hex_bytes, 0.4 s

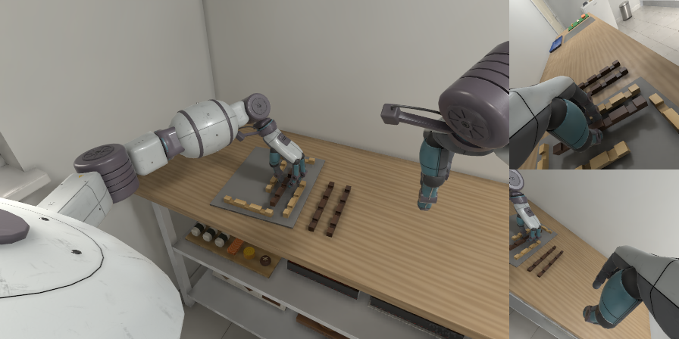R 272 376 427, 0 100 0, 43 0 90, 23, tips 21 28 153, 22 88 155, 9 54 92. L 64 662 827, -1 100 2, -91 -1 42, 12, tips 21 -42 153, 34 -73 155, 9 -74 154. Base. Camera 710, -3 60 80, 100 6 0

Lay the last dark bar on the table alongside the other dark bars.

800800800800800800CEA80080080080080080080080080088940870E80480081BFFF8008008007FD80D802800800800800800800
